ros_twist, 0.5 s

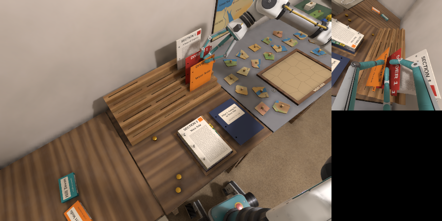R 669 -107 1015, 8 78 -63, 99 1 13, 19, tips 0 -16 199, 14 8 199, -14 8 199. Base. Camera 125 276 1607, 52 -15 -84, -41 -91 -9

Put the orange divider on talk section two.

twist: {linear: {x: 0.000, y: 0.001, z: -0.028}, angular: {x: 0.00, y: 0.00, z: 0.00}}
gripper: {position: 0.010}
thumb: {thumb_x: 0.000, thumb_y: 0.012, thumb_z: -0.001}
index: {index_x: -0.008, index_y: -0.005, index_z: 0.000}
middle: {middle_x: 0.009, middle_y: -0.005, middle_z: 0.000}
cmd_vel: {linear: {x: 0.000, y: 0.000}, angular: {z: 0.000}}
